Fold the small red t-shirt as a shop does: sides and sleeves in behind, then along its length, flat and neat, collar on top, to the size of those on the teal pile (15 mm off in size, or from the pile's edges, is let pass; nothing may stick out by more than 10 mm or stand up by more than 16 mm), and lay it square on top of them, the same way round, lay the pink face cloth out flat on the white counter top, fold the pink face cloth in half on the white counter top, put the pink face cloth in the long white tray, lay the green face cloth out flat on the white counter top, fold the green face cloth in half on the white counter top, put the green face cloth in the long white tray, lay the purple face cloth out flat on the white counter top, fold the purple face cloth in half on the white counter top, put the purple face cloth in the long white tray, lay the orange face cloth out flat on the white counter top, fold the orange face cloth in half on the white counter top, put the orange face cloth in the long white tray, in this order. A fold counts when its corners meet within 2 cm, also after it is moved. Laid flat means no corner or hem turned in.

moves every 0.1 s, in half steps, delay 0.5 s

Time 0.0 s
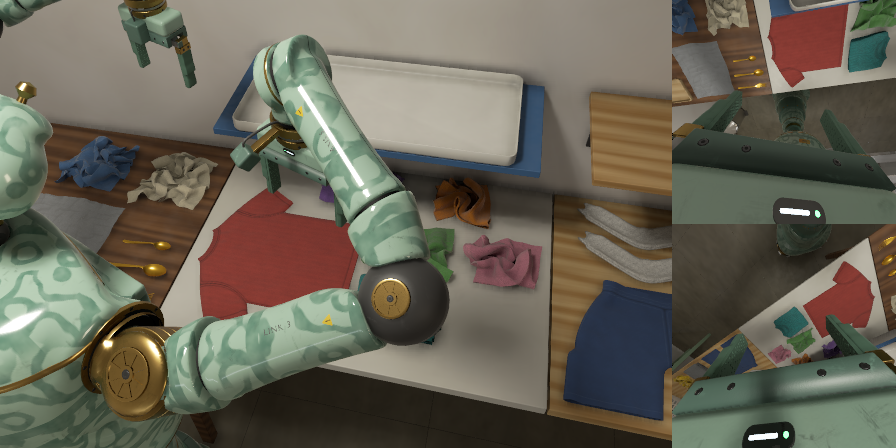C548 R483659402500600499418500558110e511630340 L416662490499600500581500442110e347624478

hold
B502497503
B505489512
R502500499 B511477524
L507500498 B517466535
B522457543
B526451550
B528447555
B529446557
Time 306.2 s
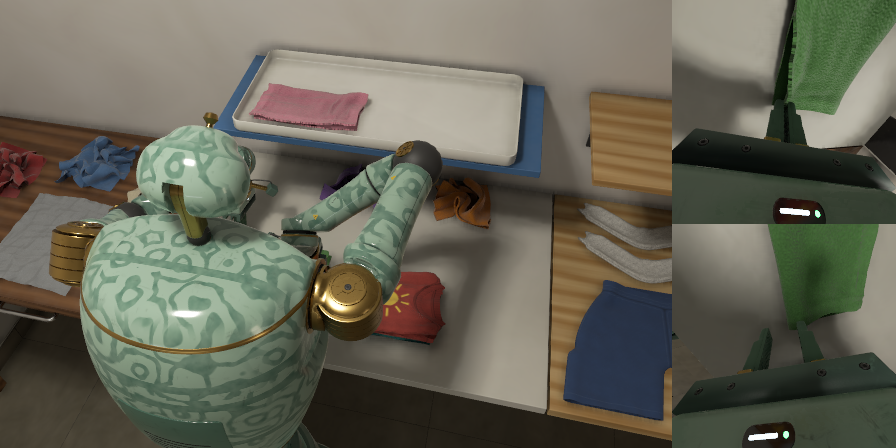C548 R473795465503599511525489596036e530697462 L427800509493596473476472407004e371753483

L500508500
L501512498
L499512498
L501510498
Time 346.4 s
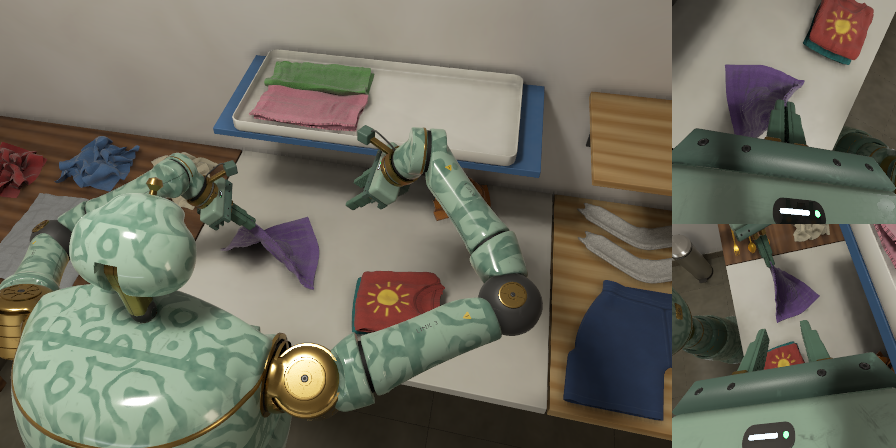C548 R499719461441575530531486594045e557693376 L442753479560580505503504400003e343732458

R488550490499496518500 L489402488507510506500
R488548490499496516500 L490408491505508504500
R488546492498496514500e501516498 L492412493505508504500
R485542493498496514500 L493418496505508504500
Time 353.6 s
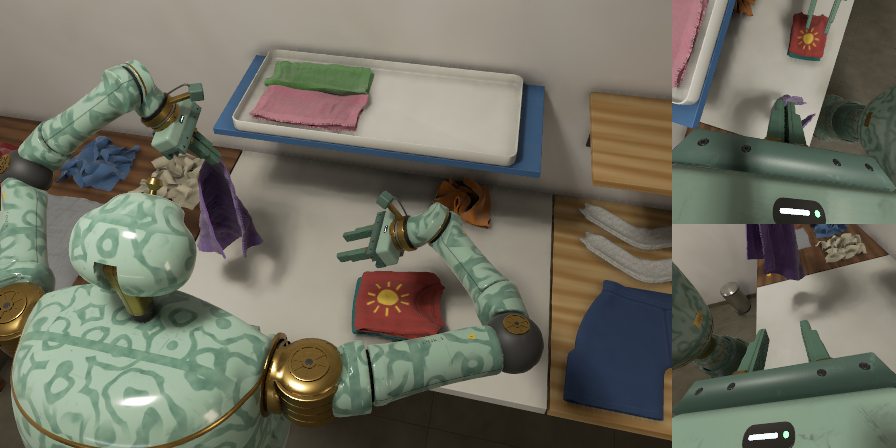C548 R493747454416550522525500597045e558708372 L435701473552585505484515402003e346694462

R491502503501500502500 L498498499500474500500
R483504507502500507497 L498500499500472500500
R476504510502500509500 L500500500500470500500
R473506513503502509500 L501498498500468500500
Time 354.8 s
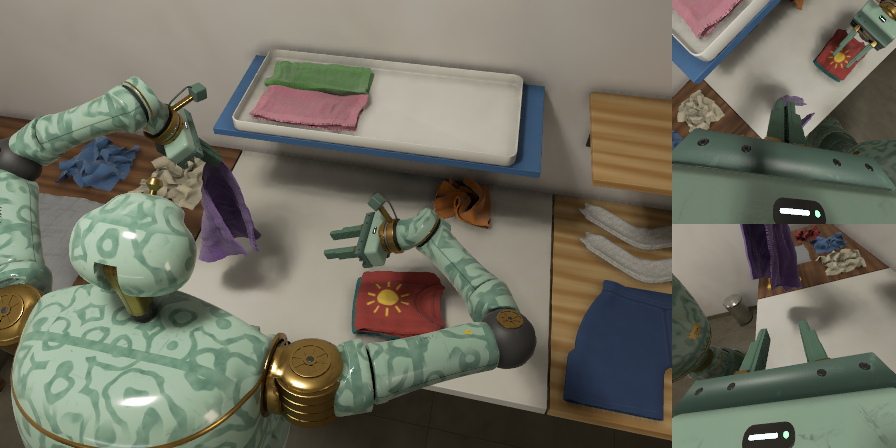C548 R484749458411539524526500597042e557713378 L435700473542585531538515409003e345682459

R463508518506502514500e487524523 L501500498500470500500
R466508517504502514497 L501500498500472500500
R466508515504500514497 L499498498500474500500
R467506513504500514500 L499498498500474500500
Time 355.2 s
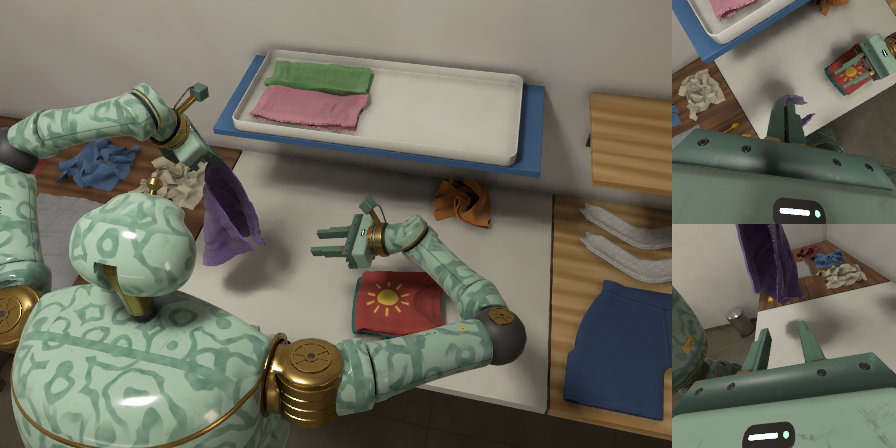C548 R477751461408529525526500596038e554719383 L434700473533585541559515421003e348675457

R469506512502502513500 L501498498500478500500
R471506512503502511500 L501498498500480500500
R476506512503502509500 L498498499500484500500
R479504508502500507500 L498498499500486500500e511492497
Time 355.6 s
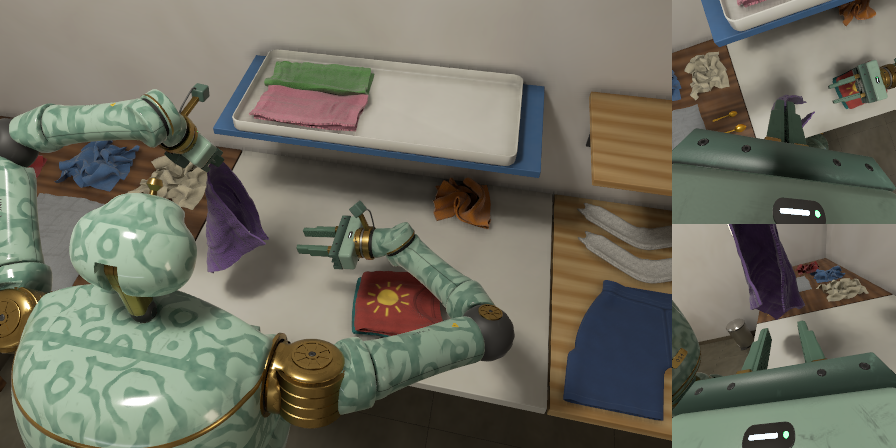C548 R469753465406519527528500596035e551725387 L435701473524585547574515435003e352668455

R486502504501500504500 L501500498
L501500498
hold
hold
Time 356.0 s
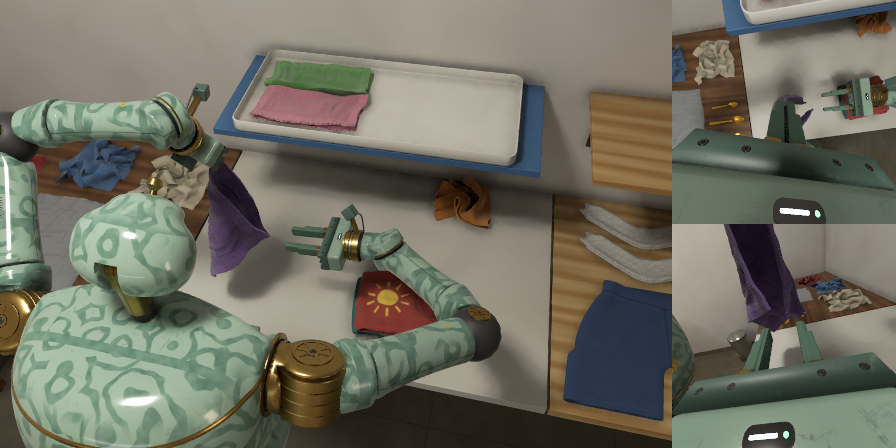C548 R463755468404510528528500596035e547731391 L434700473516585550584515447003e355664453

hold
hold
hold
hold
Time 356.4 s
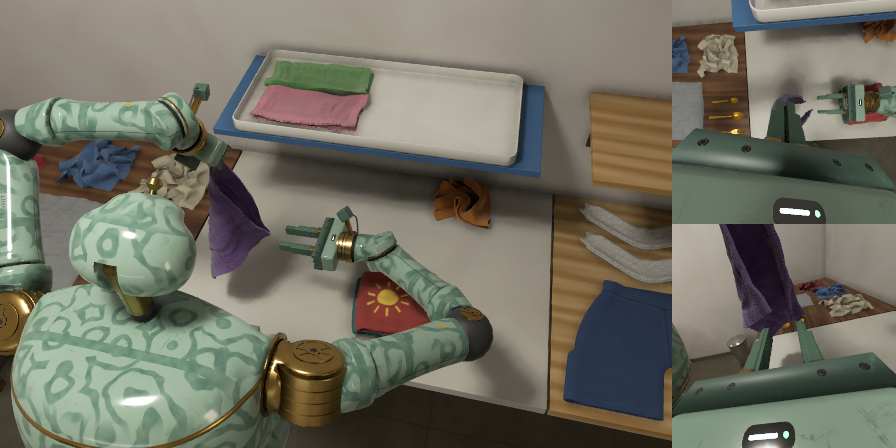C548 R460755469404507528528500596035e546732391 L435700473513585551586515451003e356664453

hold
hold
hold
hold
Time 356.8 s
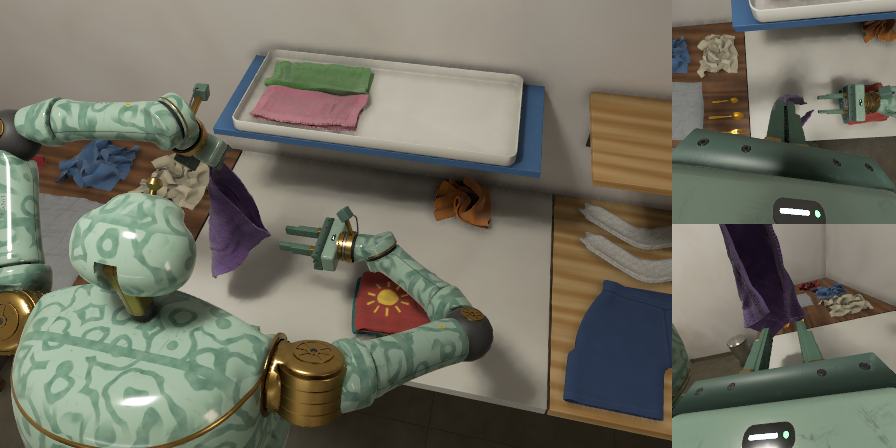C548 R460755469404507528528500596035e546732391 L434700473513585550586515451003e356664453

hold
hold
R496500505500500500495
R492500512
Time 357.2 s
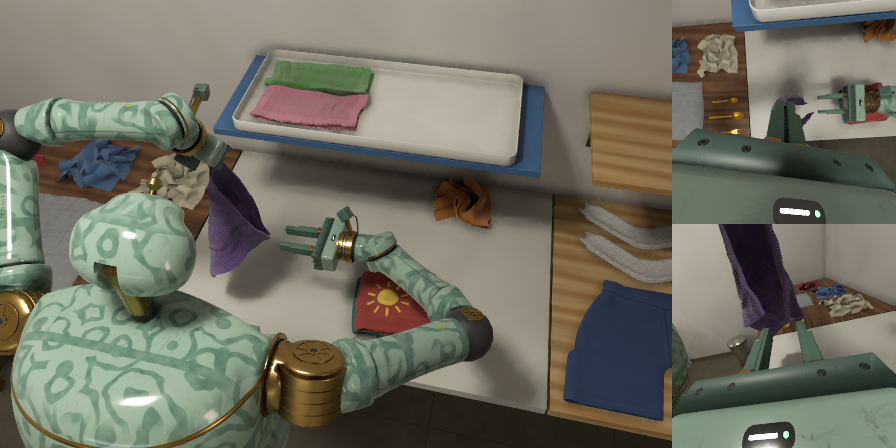C548 R460755469404507528528500596035e546732391 L434700473513585550586515451003e356664453

R485500514
R480502513
R474502511
R470500510
R468500509
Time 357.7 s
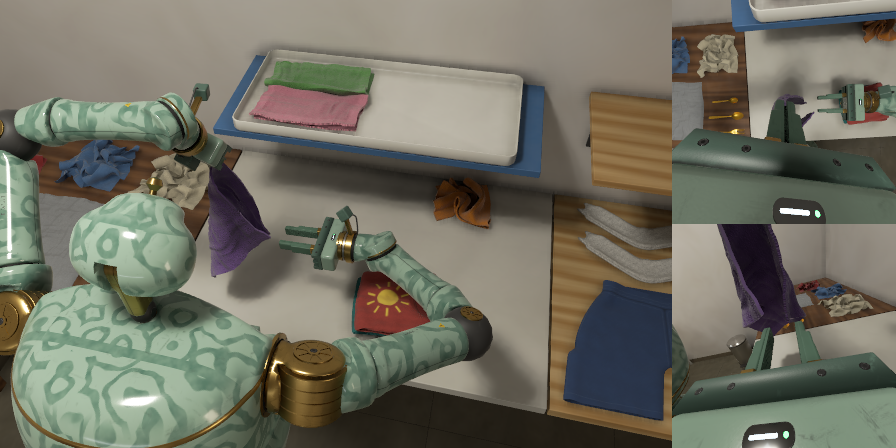C548 R460755470404507528528500596030e546733393 L434700473513585551586515451003e356664453

R468502509
R469502507
R473502507
R484500504
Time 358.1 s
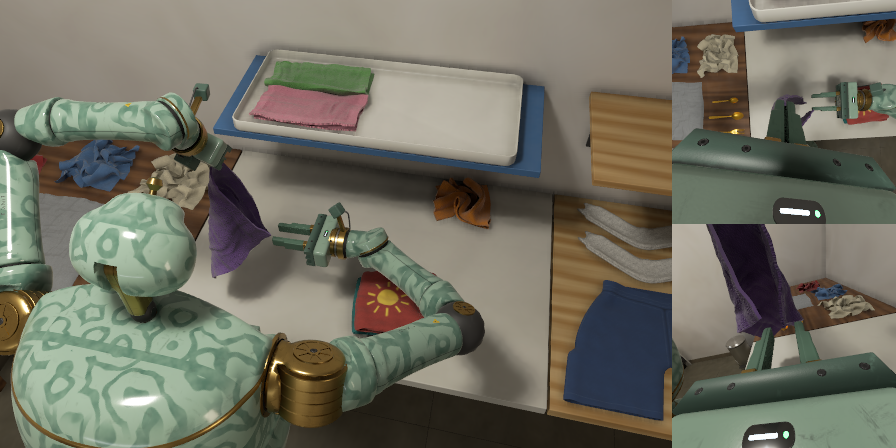C548 R455756473404507528528500596030e543734396 L434700473513585550586515451003e356664453

hold
hold
hold
hold
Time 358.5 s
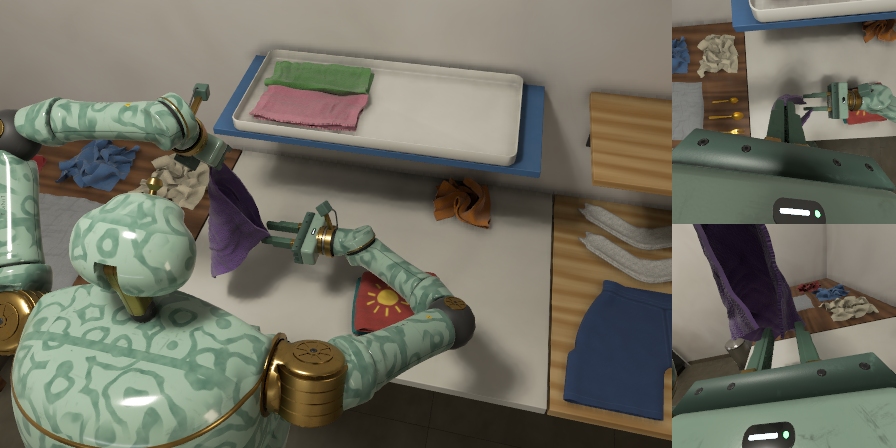C548 R448756474404507528528500596030e540735400 L434700473513585550586515451003e356664453

hold
R499500498500500500488
R499500496500500500478
hold
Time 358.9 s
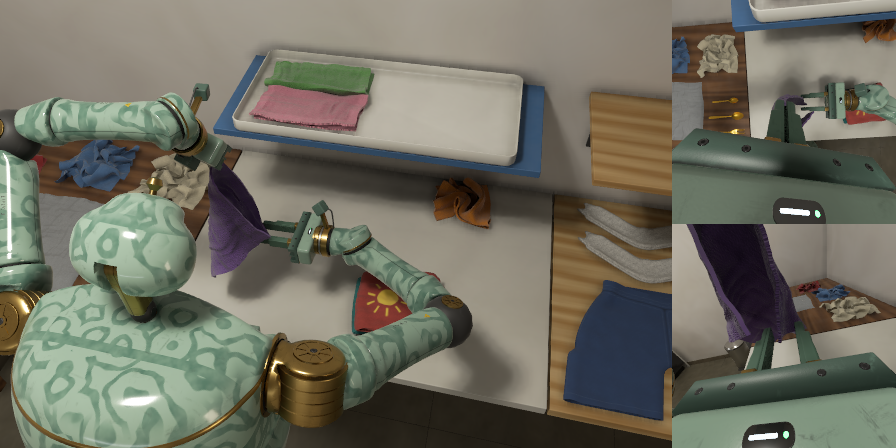C548 R448756475404507528528500596030e539736400 L434700473514585550586515451003e356664453

R499498498
R499498498500500500495
hold
hold
hold
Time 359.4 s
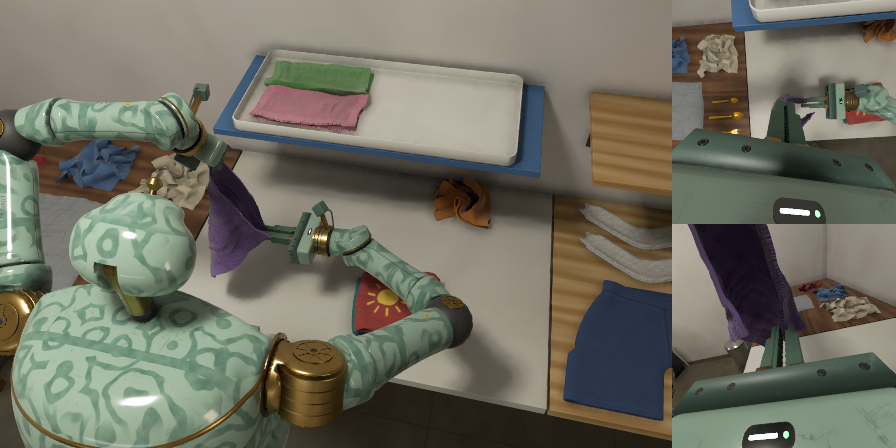C548 R448756474404507528528500596006e539736400 L434700473514585550586515451003e356664453

hold
hold
R509494498500502494500 L498498501501504498500
R518490497499502489500 L495500503502508499500
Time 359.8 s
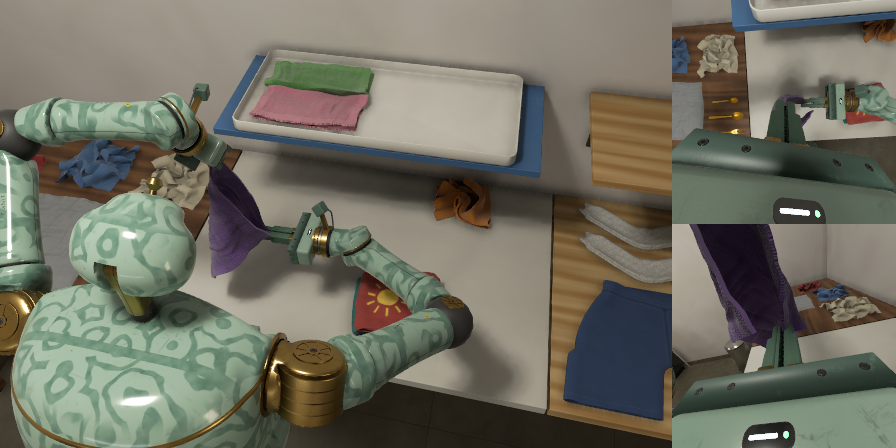C548 R447756474404507528528500596003e540736400 L434700473514585550586515451003e356664453

R522486496500504485500 L493500504502512499500
R523484494499504483500 L492500506502514501500
R523482494499504481500 L492500506502516501500
R525482495497502480500e522438496 L492500506504516499500
R525480495497504480500 L492502506504518499500
R526478495498504479500 L489504507502518499500
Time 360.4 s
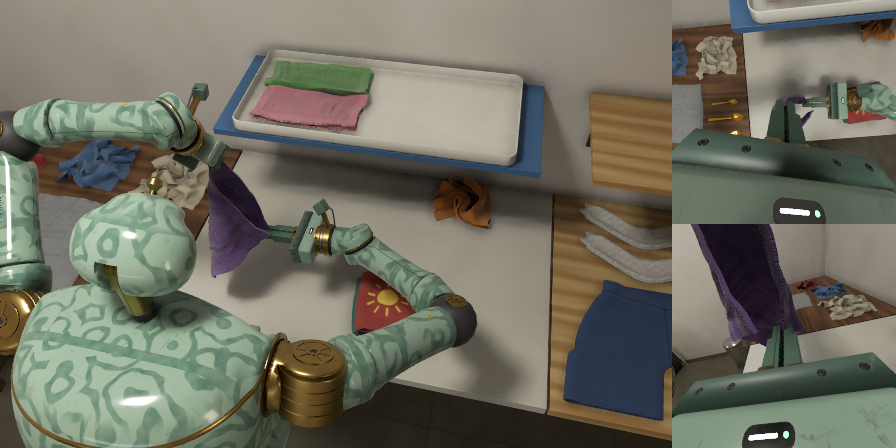C548 R450755474405512529529499596003e542731399 L434701473516585551584515448003e353666454

R526478495499504477500 L489504507502520499500
R526476495499504477500 L489504507504522499500
R525474495499506477500 L489506507504522499500
R522474496497506476500 L489508507504522499500
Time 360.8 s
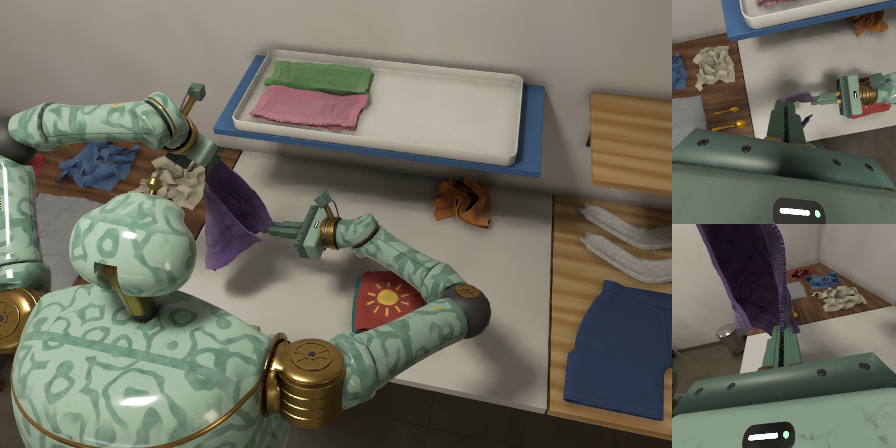C548 R455752473408525532532496595003e547719398 L432701475522584550577516439003e349671456

R522474496497504474500 L489508509504522499500
R522472496498504472500 L489510509504522499500
R520472496498506472500e486414492 L489512509504524499500
R520472496497506474500e480416496 L489512507504524499500
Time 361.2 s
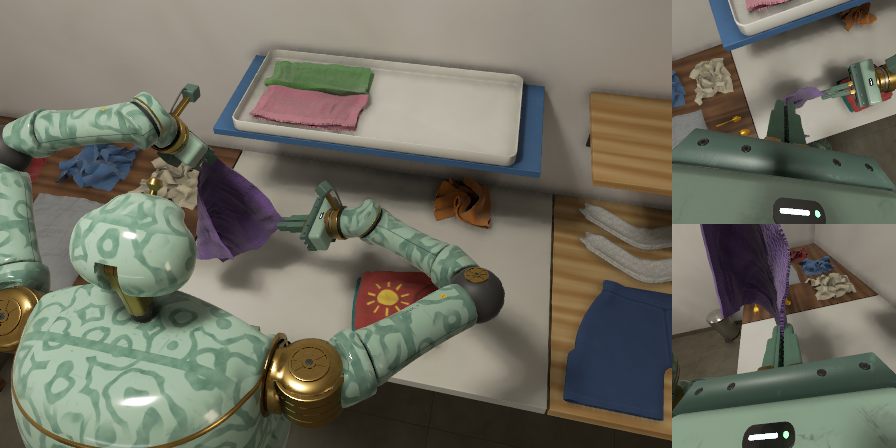C548 R461747472415539534534492594003e549705396 L430702476530582548567517428003e344677457

R518472497497506474500e479422494 L487514509504524499500
R517472499498506472500 L489514507502524499500
R515472498500506473500 L489516509502522499500
R513474498498506472500 L489516509504522499500
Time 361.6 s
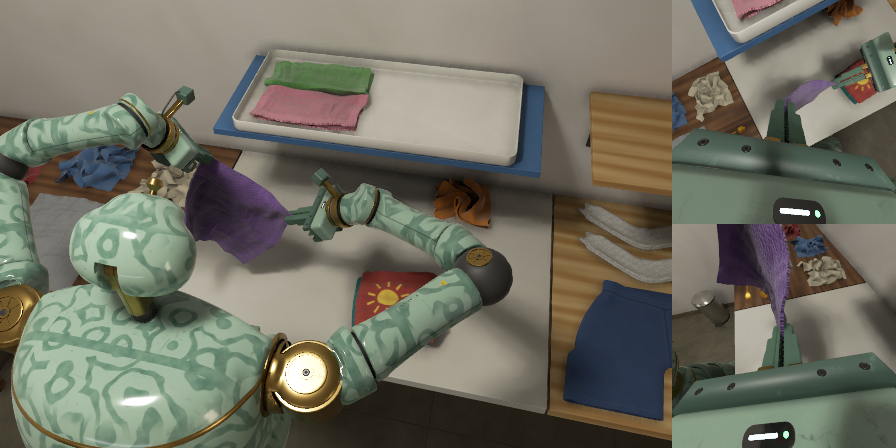C548 R466741472425555536535487593003e548689395 L428704478538581545555519419003e338685458

R511474497497506474500e474452496 L489518507504522499500
R511474499497506474500e478464498 L489518507504522501500
R511474499499504477500e480468498 L489518507504522501500
R508474500499504477500e477468501 L489518507504522499500
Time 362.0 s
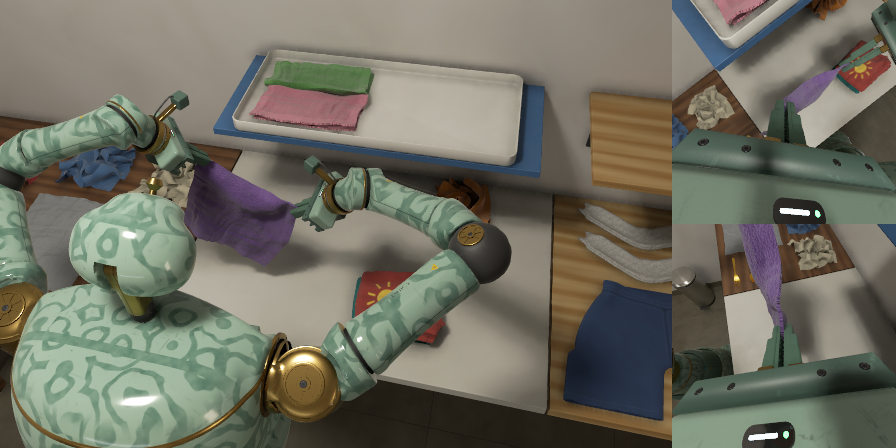C548 R469735471438568538536481591003e543674393 L426707480547579539540520411003e333693458

R504476499499506477500e478474504 L489518507504520499500
R502480499499506477500e477478506 L491520508502520499500
R502478501500504479500e479480506 L492518506502518499500
R500480500499504481500e475478507 L492520506502518499500
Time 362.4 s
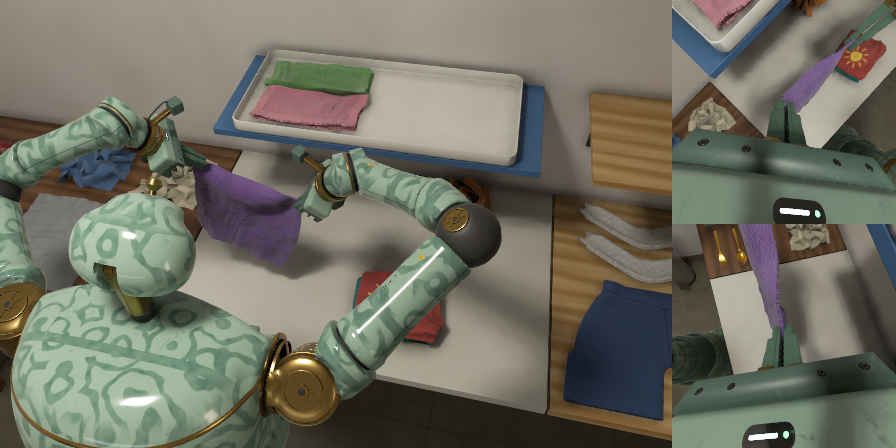C548 R472730471453579539536476590003e538665393 L424711482552578533526523406003e330700457

R498480501499504481500e473476507 L493516504504516501500
R498482501499504481500e473478507 L493518504504516501500
R498484501499504483500e477482508 L493516504502514501500
R498486499500504487500 L494514505502512499500
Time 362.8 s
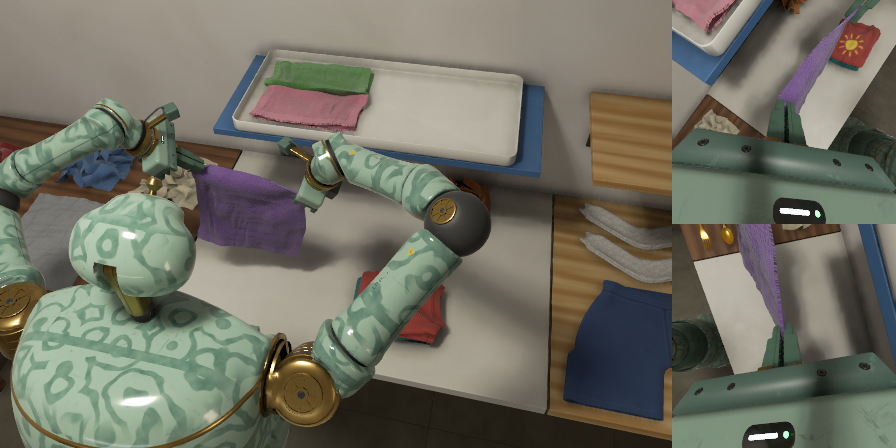C548 R473726471468586539534472590003e534660394 L422715484558577527512525404003e326706456

R500492500500502492500 L495506503502508501500
R501496498
L501500498500500500500
L501500498
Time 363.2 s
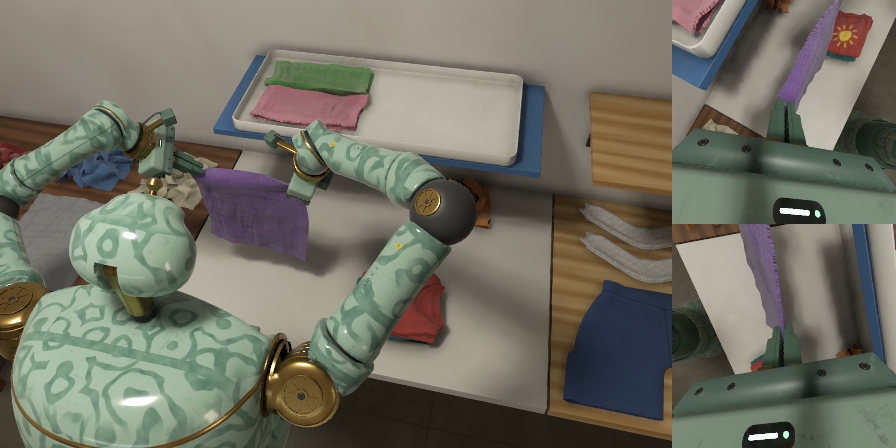C548 R473722472480590540533468589003e528656395 L421719485561576522500527404003e325710455

hold
L498498499
hold
hold
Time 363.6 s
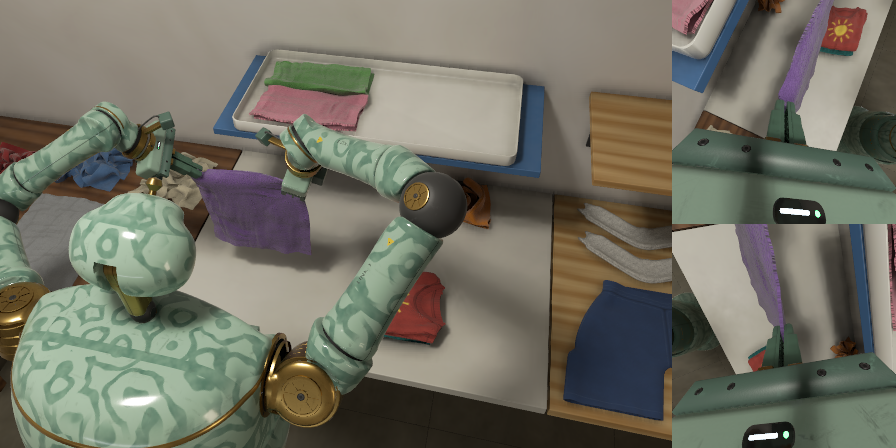C548 R472720472485591540532467589003e527654396 L420720485562576519496528404003e324711454

hold
hold
hold
hold
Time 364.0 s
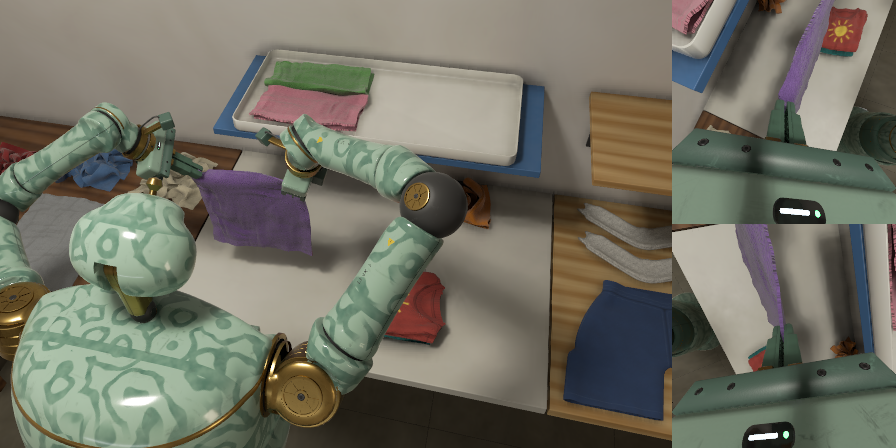C548 R472720472485591540532467589003e527654395 L420721485562576520496528404003e324711454

hold
hold
hold
hold
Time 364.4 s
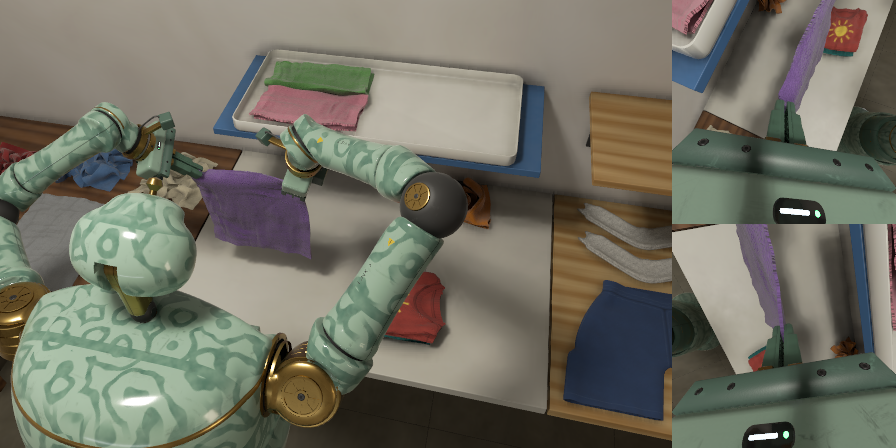C548 R472720472485591539532467589003e527654395 L420721485562576520496528404003e324711454

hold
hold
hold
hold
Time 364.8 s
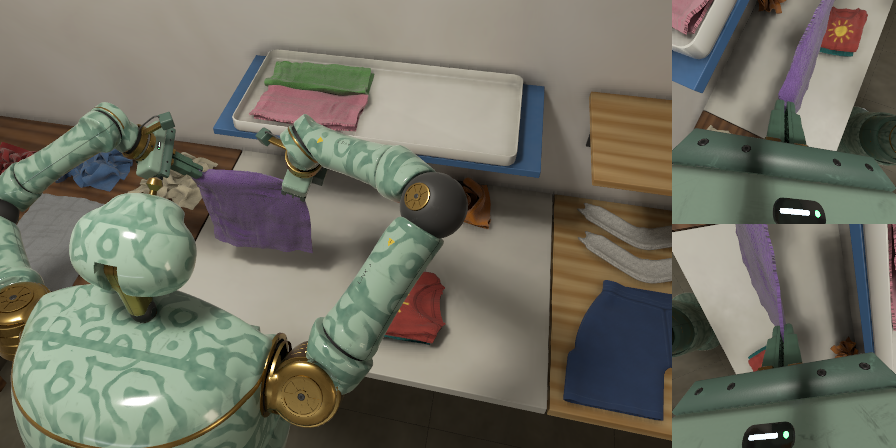C548 R472720472485591539532467589003e527655395 L420721485562576520496528404003e324711454

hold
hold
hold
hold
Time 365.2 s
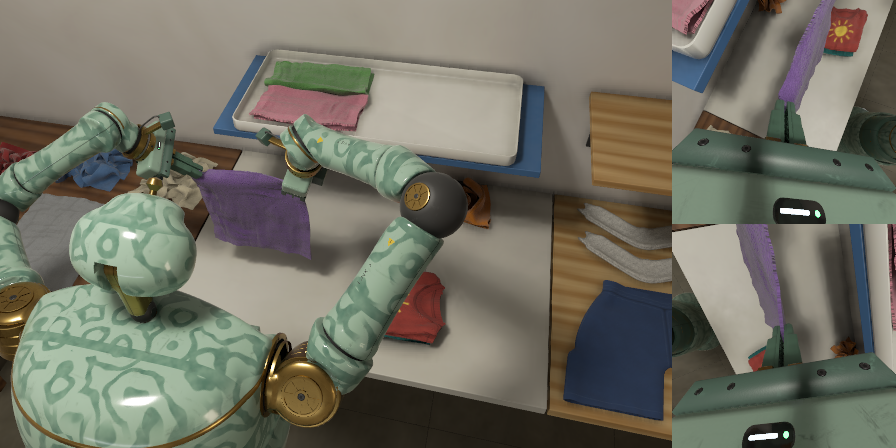C548 R472720472485591539532467589003e527655395 L420721485562576520496528404003e324711454

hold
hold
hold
R502502501 L500500500
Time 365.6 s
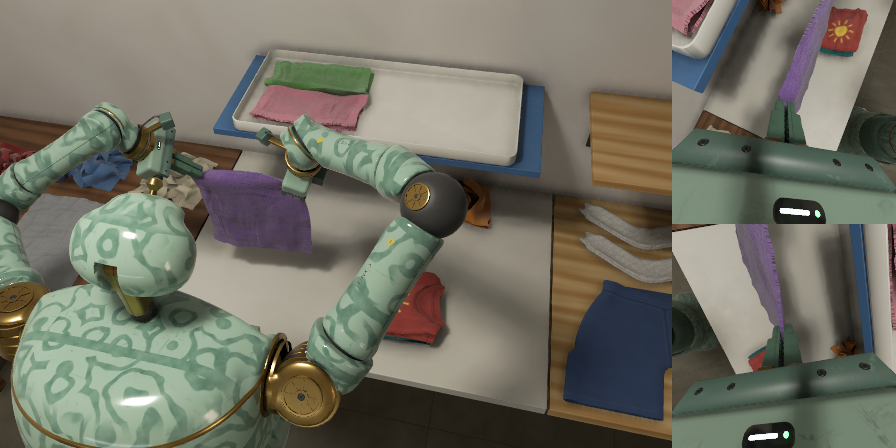C548 R472720472485591539532467589003e527654395 L420721485562576520496528404003e324711454

R503514509505502497500 L502512507504498499500
R506528516512504495500 L503528518511494499500
R509538526517504493500e501514517 L503538526513490498500
R510542530519504491500e504522522 L503540530516488496500
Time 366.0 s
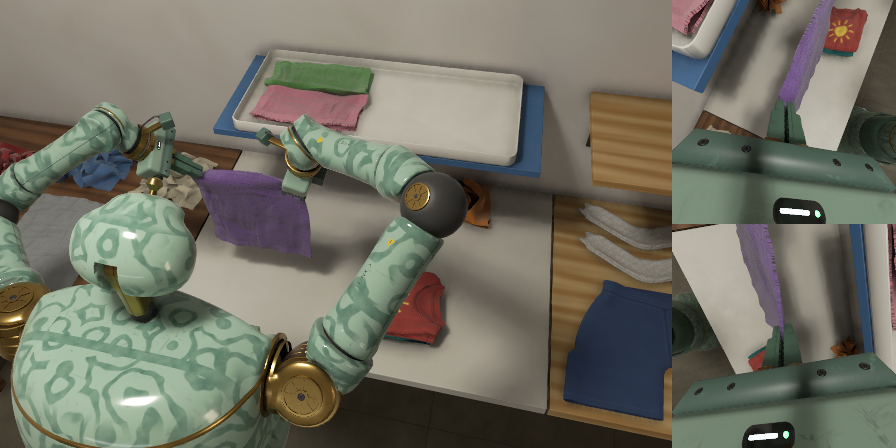C548 R472720472485591539532467589003e527654395 L420721485562576520496528404003e324711454

R512544535521506492500e499520525 L506542535518486495500
R514544538523506492500e496524528 L507544540520486496500
R513540541524506490500e499530531 L506540542520486496500
R514538544524506490500 L508538542520484496500
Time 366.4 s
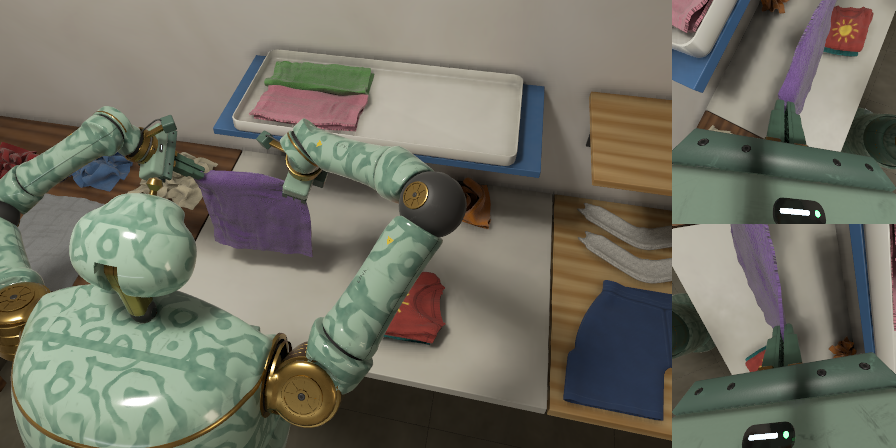C548 R473725474487589544533462586003e527656398 L421724488562574525499532405003e324715454

R514534544522508490500 L508534544520484496500
R515528542521506492500 L508530542518486497500
R512522537519506493500 L507522540516488496500
R512520531516504494500 L505520533513490498500
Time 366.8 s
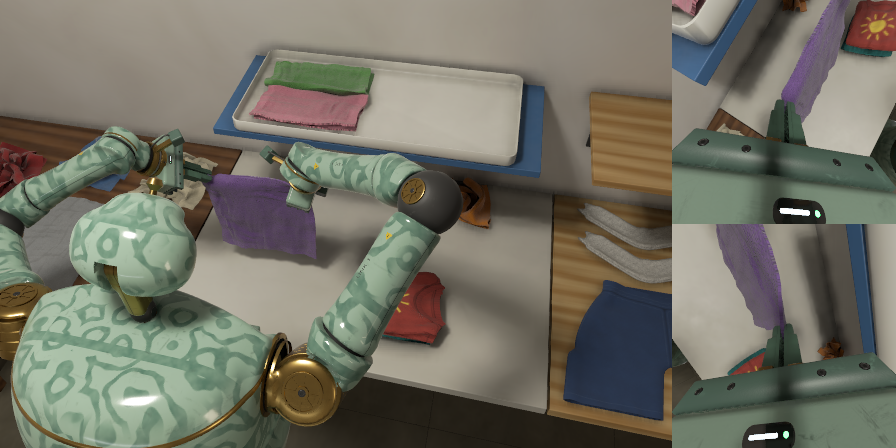C548 R475734482494582557533448579003e526662404 L422734495562568539509543410003e324722452

R506528514 L500528515
R501536496 L495540496
R499540483500502500500 L494542486
R498540479498502499500 L493542481498500501500
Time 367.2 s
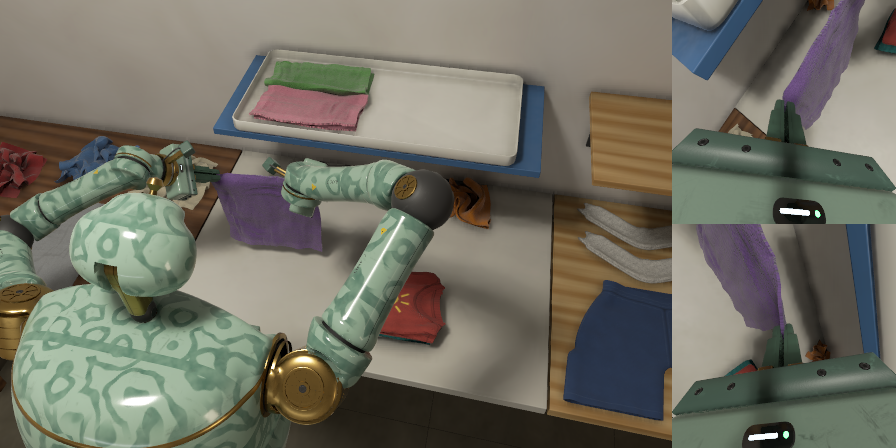C548 R478741490500573568532435569003e524667410 L425740504559561553519553418003e327729452

R497538476494500500500 L492538477495502503500
R495538474494500500500 L490536472495504503500
R495534469492500500500e501508504 L489534467493504502500
R494534465491500502500e499506504 L489534466493504502500
